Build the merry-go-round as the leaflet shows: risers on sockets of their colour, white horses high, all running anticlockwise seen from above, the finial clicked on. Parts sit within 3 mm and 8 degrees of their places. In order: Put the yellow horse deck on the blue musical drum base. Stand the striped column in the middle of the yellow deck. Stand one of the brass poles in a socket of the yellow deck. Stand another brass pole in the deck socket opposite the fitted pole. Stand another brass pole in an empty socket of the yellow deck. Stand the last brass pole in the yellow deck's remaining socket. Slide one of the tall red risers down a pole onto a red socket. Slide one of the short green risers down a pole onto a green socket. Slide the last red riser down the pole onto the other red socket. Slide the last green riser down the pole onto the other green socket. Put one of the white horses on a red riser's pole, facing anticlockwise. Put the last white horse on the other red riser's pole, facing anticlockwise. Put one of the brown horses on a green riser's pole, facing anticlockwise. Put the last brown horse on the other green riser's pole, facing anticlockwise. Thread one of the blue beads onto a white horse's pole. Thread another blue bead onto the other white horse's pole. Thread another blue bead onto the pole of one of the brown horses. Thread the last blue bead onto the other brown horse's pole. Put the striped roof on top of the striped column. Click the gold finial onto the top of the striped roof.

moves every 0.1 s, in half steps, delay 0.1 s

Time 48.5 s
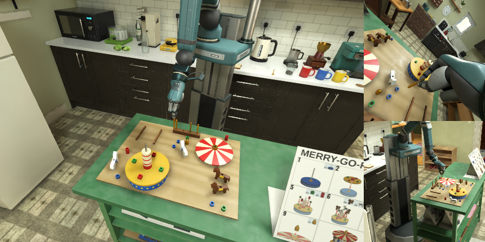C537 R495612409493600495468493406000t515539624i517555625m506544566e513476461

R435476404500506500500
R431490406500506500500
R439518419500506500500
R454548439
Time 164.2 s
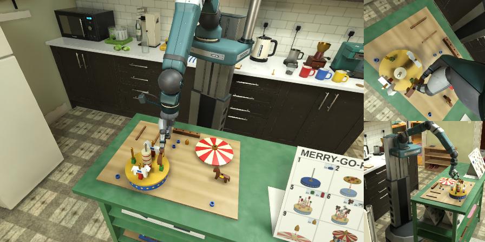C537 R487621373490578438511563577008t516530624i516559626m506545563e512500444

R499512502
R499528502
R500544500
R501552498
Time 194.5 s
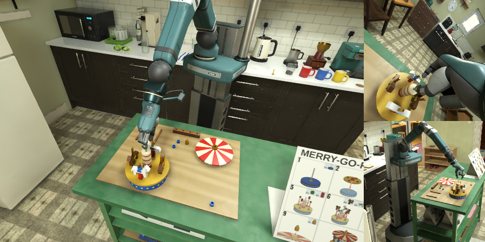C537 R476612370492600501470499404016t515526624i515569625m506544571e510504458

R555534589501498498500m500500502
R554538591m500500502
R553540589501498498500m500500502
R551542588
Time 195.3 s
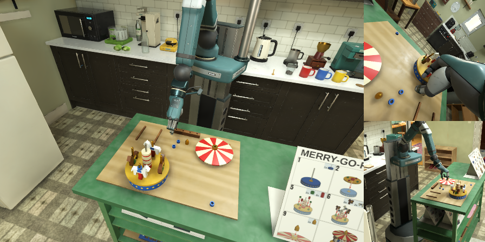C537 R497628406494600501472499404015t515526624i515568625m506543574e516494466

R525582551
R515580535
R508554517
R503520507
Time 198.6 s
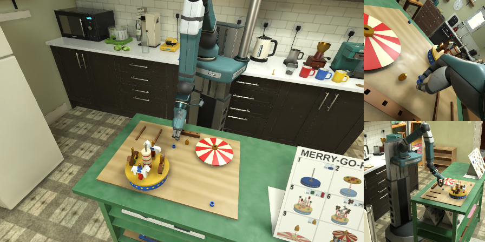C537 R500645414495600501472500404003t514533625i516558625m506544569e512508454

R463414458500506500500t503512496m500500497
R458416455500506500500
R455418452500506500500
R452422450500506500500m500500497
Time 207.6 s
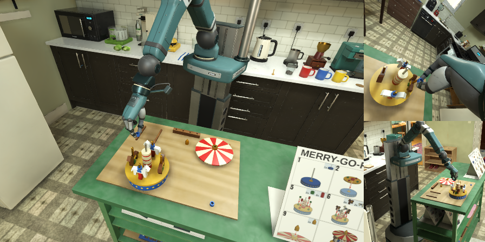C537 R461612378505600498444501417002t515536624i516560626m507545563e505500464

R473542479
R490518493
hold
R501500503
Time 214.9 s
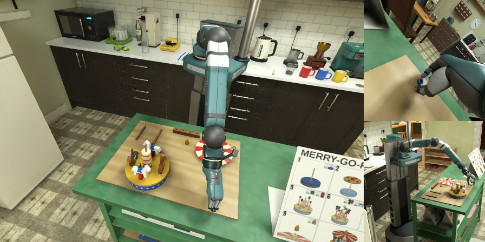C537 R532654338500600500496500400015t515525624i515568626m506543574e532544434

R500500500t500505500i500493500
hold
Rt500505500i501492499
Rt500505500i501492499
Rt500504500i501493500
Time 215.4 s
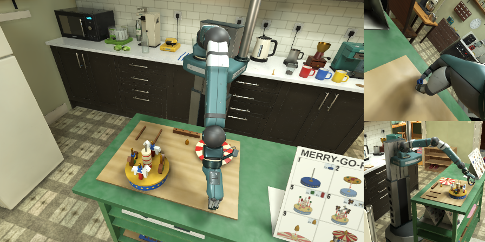C537 R532654338500600500496500400008t516530624i515562626m506543574e532544434

Rt499505500
Rt500503499i500497499
Rt501507498i501494497m500500497
R499498502t501511496i501490495
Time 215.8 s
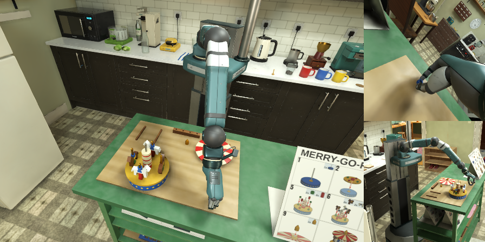C537 R532654338500600500496500400004t515532625i516558627m506543574e532543434

R496476502m500500497
R492450504500502500500t501512497i502489497m500500497
R477426513500504500500m500500497
R459416521500508500500t501511497m500500497
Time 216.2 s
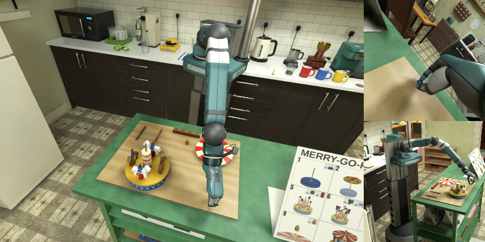C537 R532649338500600500496500400003t515533624i516558625m506543571e532539434

R445414528500510500500
R439418533500510500500m500500497
R435422535502510501500
R432424536503512499500
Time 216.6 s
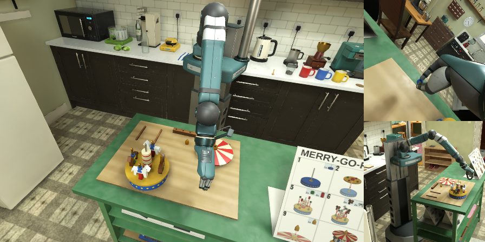C537 R522632343500600499490499401003t515533624i516558626m506544568e528524440

R428430538503512499500m500500497
R427434540500514500500
R423440544500514500500
R420446549502514501500m500501498
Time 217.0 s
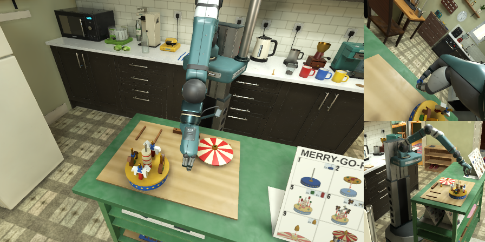C537 R508618351500600499481499402003t515533624i516558626m507544564e523511449

R415462553503516499500
R415480553503516499500
R431514545500514500500
R450542534500510500500
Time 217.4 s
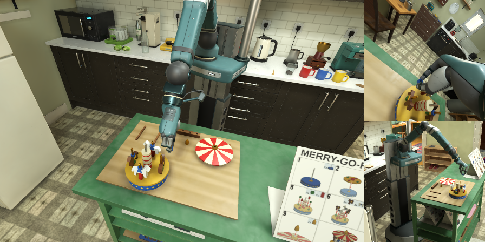C537 R492609361500600500470500404003t515533624i516558626m507545562e517503457

R472538520
hold
R496502502
hold
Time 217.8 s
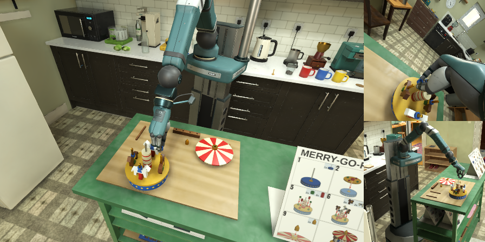C537 R485615366500600500466500406003t515533624i516558626m507545562e514504456

hold
R502514501
R505526503
R507526505
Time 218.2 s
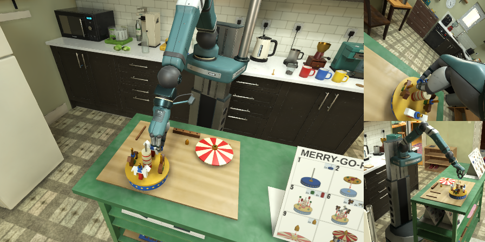C537 R485616366500600500466500406003t515533624i516558626m507545562e514505456

R504518501
R502514501
R498512499
R497512498
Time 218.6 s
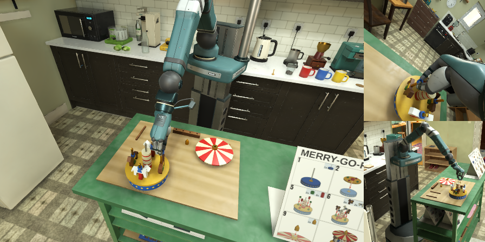C537 R486621366500600500466500406003t515533624i516558626m507545562e513507454

R497512498
R498512499
R499510502t502510497i501488496
hold
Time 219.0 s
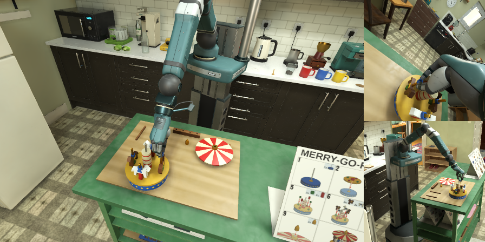C537 R486623366500600500466500406003t515533624i516558626m507545562e513508453

R500502500
hold
hold
R498510499
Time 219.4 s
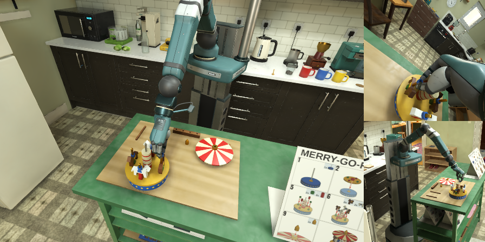C537 R486624366500600500466500406003t516533625i516557626m507545562e513509453

R498522499
R499528497
R501526498
R502516501
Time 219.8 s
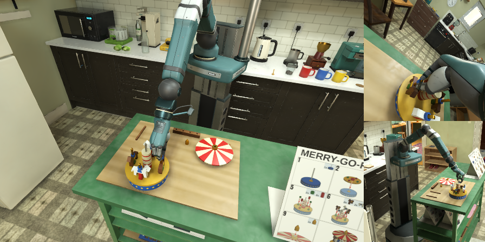C537 R486628365500600500466500406003t516533625i516557626m507545562e512512451

hold
hold
hold
Rt501508498i501492497
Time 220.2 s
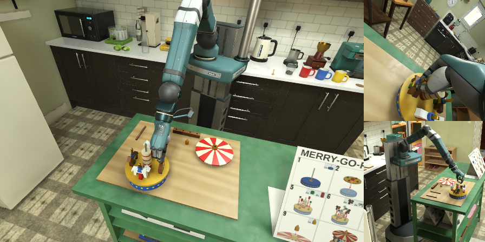C537 R486630366500600500466500406003t516533625i516557626m507545562e512512451

R498498499t500503499i500497499
R498494499t500499500i500501500
R500488500t500497500i500503500
R502472501t500495500i499505500
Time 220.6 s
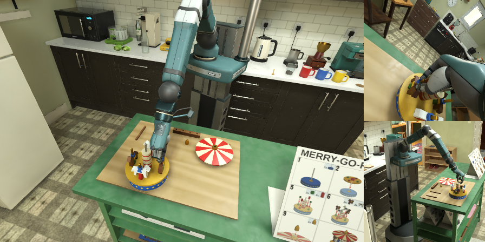C537 R486629365500600500466500406006t516531625i516559626m507545562e512512451

R502456501t500494500i499508500m500499505
R500464500t500497500i500506500m500499504
Rt499500500i500503500m500499507
hold
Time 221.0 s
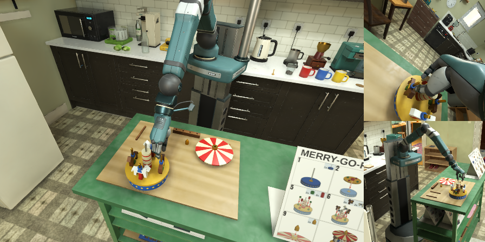C537 R486622366500600500466500406013t515526625i515566626m507543567e513508453

R498500499
Rt500501500m500500504
Rt500496501i500505501m499499507
Rt500484502i500518502m499503523
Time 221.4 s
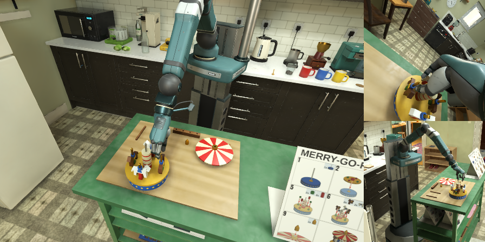C537 R486622366500600500466500406012t515527625i515566626m507543572e513508453

Rt500471500i501530500m497524543
Rt501468498i504529498m497555546
Rt500475496i506522496m499553530
Rm501540509
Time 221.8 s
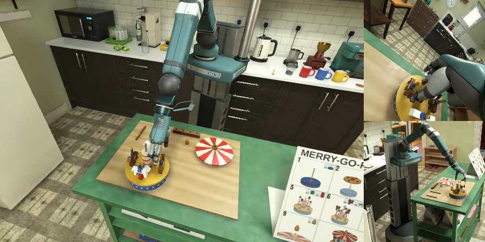C537 R486622366500600500466500406075t515497625i518598626m503577622e513508453

Rm501519500
hold
hold
hold
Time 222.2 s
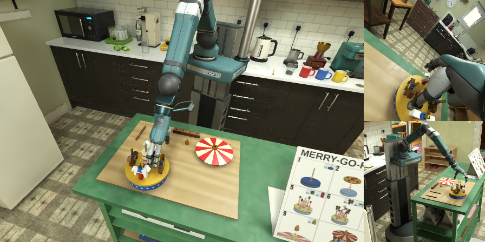C537 R486623366500600500466500406096t515488623i521606624m504606625e513508453

R532494520500494500500t500510502i500492502m500493500
R566486538500490500500t500518502i500483502m500487501
R590484552500486500500t501517501m500487500
R595486556500486500500t500512500i500489500m500488500
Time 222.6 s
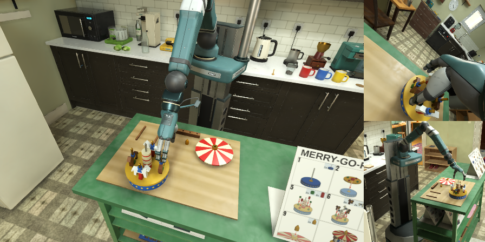C537 R494621370500600500470500404080t515500625i521594626m504597626e516504456

R594494557501484498500t500512500i500490500m500488500
R594500557501484498500t500507500i500490500m500488500
R596510558501484498500t500507500i500489500m500488500
R596516558501482498500t500504500i500496500m500495500
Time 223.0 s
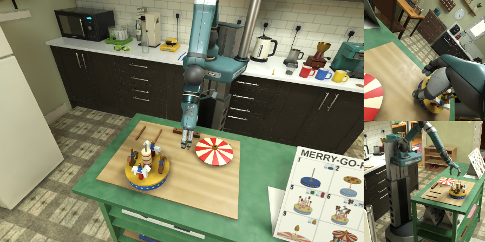C537 R513620382500600499481499402053t515513624i521581626m504582625e524496461

R593524559501482498500i500496500m500495500
R591532558501482498500t500503500
R590540557501482498500t500501500i500496500m500498500
R586548552501480498500t500506499i500495499m500497499
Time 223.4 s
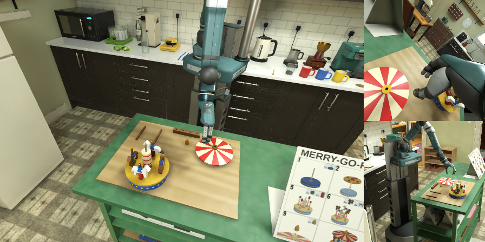C537 R531625394500600500493500400044t515517624i521576626m504576625e531494463

R568562539500484500500t500501500i500500499m500499500
R546570524500488500500i500502500
R526550511
Rm500501500
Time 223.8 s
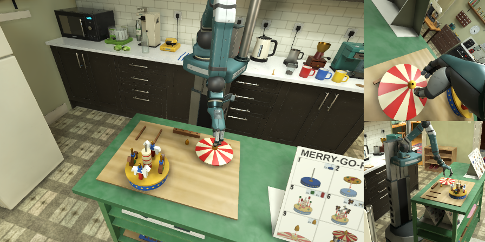C537 R543638401499600500504500400041t515519624i521575625m504575625e537500457

hold
hold
R500500500
hold
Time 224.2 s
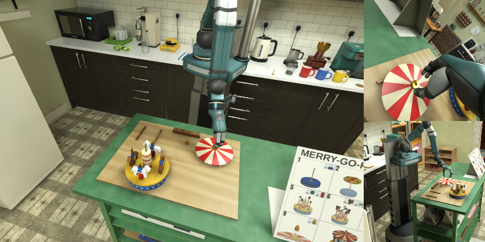C537 R544639402500600500504500400042t515518624i521575626m504576625e538501455

R500512500
R500532500
R499544497
R499540497
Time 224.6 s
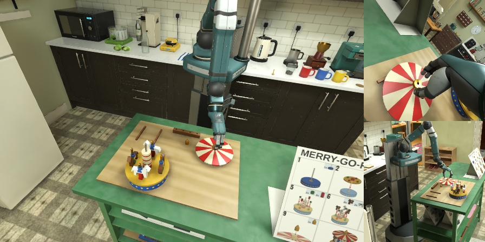C537 R544643401500600500504500400042t515518624i521575626m504576625e538504453

R499526502
hold
hold
R500500500
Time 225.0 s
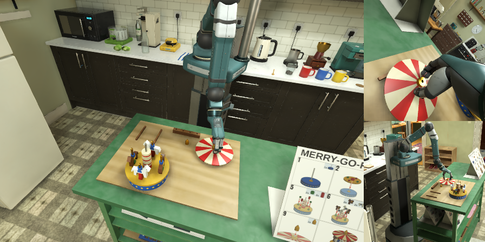C537 R544647401500600500504500400042t515518624i521575626m504576625e538509449

hold
Rt500505500i500494500m500495500
hold
Rt500505500i500494500m500495500
Rt500504500i500494500m500495500
Rt500504500i500494500m500495500
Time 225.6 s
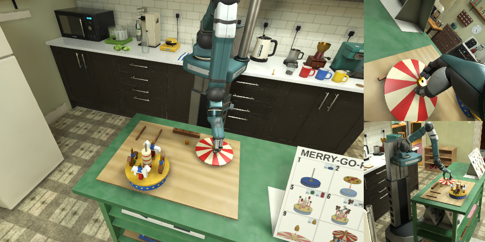C537 R544647401500600500504500400032t515523624i521569626m504570625e538509449

Rt500504500i500494500m500495500
Rt500504500i500494500m500495500
Rt500505500i500499500m500495500
Rt500500499m500495500
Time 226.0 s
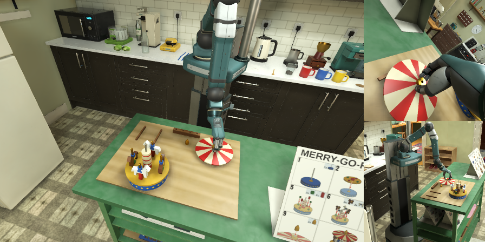C537 R544647401500600500504500400022t515527625i521563626m504564625e538509449

Rm500495500
Rt500506498i500493498m500499499
Rt501515497i499489497m500497498
Rt502522494i499485495m500495497
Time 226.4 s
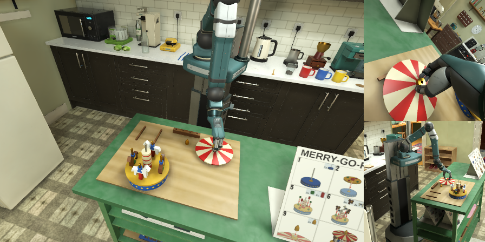C537 R544647401500600500504500400020t515527624i521562625m504562625e538509449

Rt502522493
Rt502515496i500489496m500496498
hold
Ri499489497
hold
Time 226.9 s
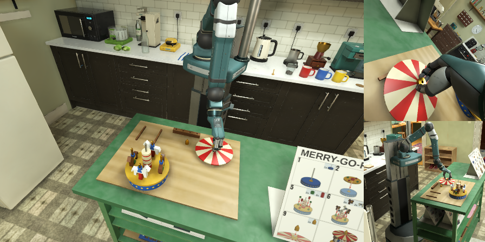C537 R544647401500600500504500400017t515529624i522561625m504562625e538509449

hold
R493472495500502500500
R485442490500504500500
R466418479500508500500t502515496i499489496
R446412473500512500500
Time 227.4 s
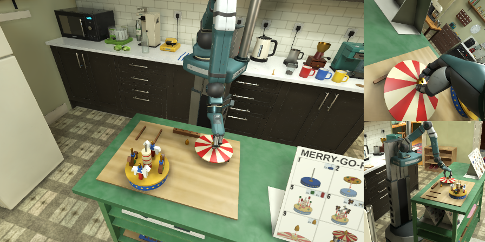C537 R542640400500600500502500400017t515529624i521561626m504562625e537504453

R428414467500516500500t502517495i499488495m501495498
R419420466500518500500t502519494i499487495m501494498
R413422464500518500500t502520494i499486495
R411426463500518500500
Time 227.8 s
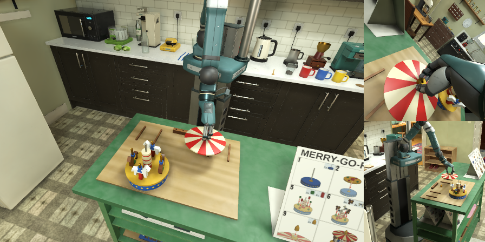C537 R528623393500600500491500400017t515529624i522561625m504562625e531494463

R410430462500518500500
R407434463500518500500
R402438459500518500500
R400446458500516500500
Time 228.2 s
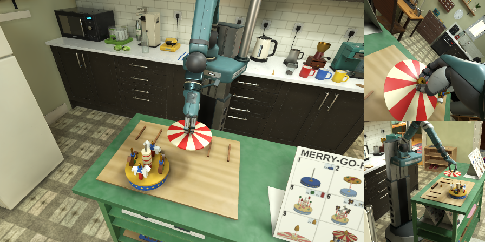C537 R510609385500600500478500403017t515530624i522561625m504562625e526489470

R397456456501516503500
R394462456499516502500
R391472454499516502500
R394486456499514502500
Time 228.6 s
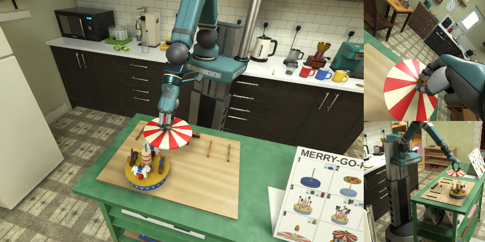C537 R489600376500600500466500406017t515530624i522561625m504562625e519491470

R411520463499512502500
R436546473499508502500
R465542488
hold
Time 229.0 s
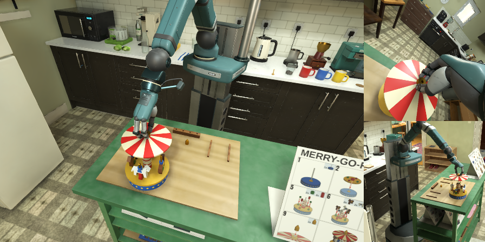C537 R473605369500600500460500408017t515530624i522561625m504562625e511499463

hold
hold
R498500499
hold
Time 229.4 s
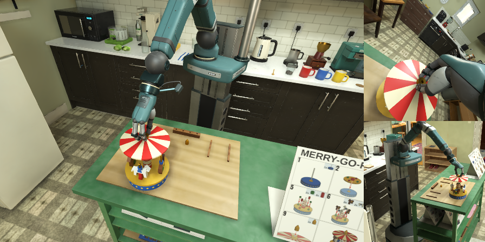C537 R473606369499600500460499409017t515530624i522561625m504562625e510500462

R502502501501502498500
R502504504499504497500
R503508502499506497500
R500512500499504497500
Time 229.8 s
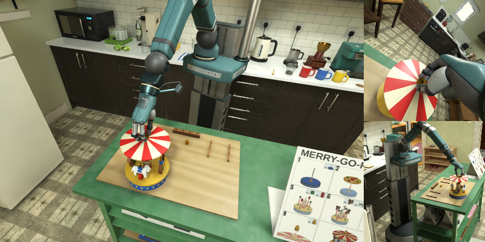C537 R473606369500600500458500409017t515530624i522561625m504562625e510500461

R498512499
R496512499
R496512499
R498512499
